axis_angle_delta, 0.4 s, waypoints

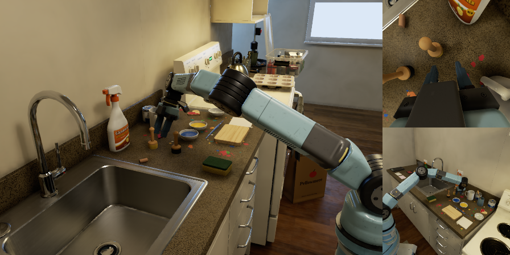R 854 456 953, -15 42 -89, 94 33 0, 45. Camera -332 780 1507, 85 -34 -40, -37 -93 -1

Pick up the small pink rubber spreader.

position: 1.1 -0.4 5.2; rotation: -0.04 0.00 -1.00 25.3
